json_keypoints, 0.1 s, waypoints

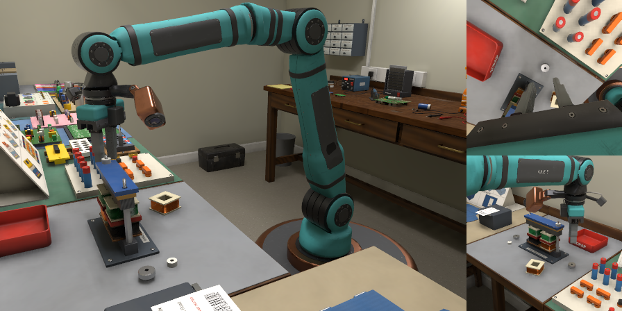R 758 -169 122, 0 0 -100, -88 -48 0, 35. Base. Camera 1139 605 390, -68 -67 -31, -70 71 1
{"arm": {"points": [757.7, -168.4, 242.1, 782.2, -155.4, 122.2, 733.7, -182.0, 122.1]}, "base": [0.0, 0.0, 0.000]}

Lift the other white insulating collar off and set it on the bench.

{"arm": {"points": [766.6, -150.2, 286.8, 792.6, -140.4, 166.8, 741.0, -160.4, 166.8]}, "base": [-0.4, 0.0, 0.000]}
